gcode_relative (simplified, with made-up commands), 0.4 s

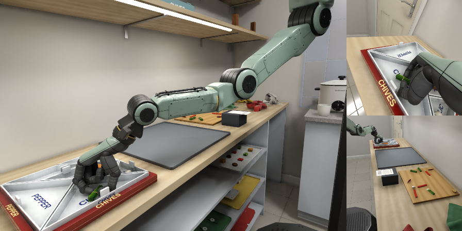R 435 752 15, -12 21 -97, 86 51 0, 4, tips 23 39 128, 24 70 130, 8 53 79, -13 51 71. Base. Camera -51 997 333, 63 -75 -21, -77 -63 -4

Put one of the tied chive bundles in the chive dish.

G91 G1 X0.4 Y0.4 Z37.4 A0.0 B0.0 C0.0 S13.4
M100 (thumb) -0.1 -8.0 0.3
M100 (index) -1.0 9.0 0.2
M100 (middle) 0.0 -0.5 2.6
M100 (ring) 0.0 -0.5 3.1
